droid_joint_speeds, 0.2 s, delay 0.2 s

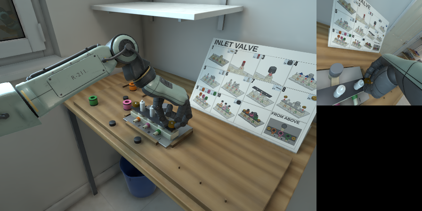R joints 53 1 102 -26 -75 45, 316 -439 89, 0 -2 -100, -13 -99 2, 15, tips 19 39 148, 31 73 150, 7 73 149, -14 52 67. Torso joints 784. Base. Camera -176 -351 448, 85 -8 -52, -11 -99 -2

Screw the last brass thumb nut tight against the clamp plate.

[-0.01, 0.00, -0.01, -0.01, 0.00, 0.04, 0.99, 0.000, 0.000, 0.000, 0.000, 0.000, 0.000, 0.000, 0.000, 0.000, 0.000, 0.000, 0.000, 0.000, 0.000, 0.000, 0.00]
